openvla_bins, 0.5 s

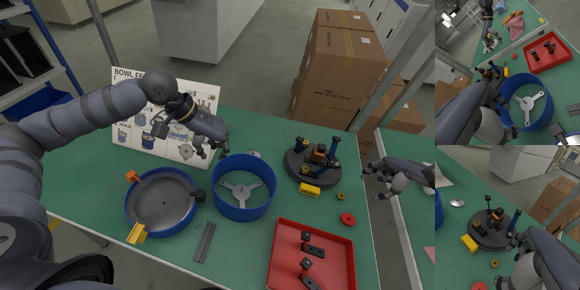R 417 110 544, -27 65 71, 1 -74 67, 31, tips 15 15 125, 15 78 126, 6 44 74, -10 40 66, -21 39 60. L -14 28 537, 0 67 74, -100 -4 3, 17, tips 15 -24 124, 15 -69 125, 6 -43 74, -10 -40 66, -22 -39 59. Base. Head 20 48. Camera 1436, 0 -67 -74

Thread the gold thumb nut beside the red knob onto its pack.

124 159 198 129 136 158 58 128 129 128 128 126 128 129 127 128 128 128 128 128 129 128 128 128 128 128 128 128 44 128 128 128 128 128 128 128 128 128 128 128 128 128 128 128 128 128 128 128 128
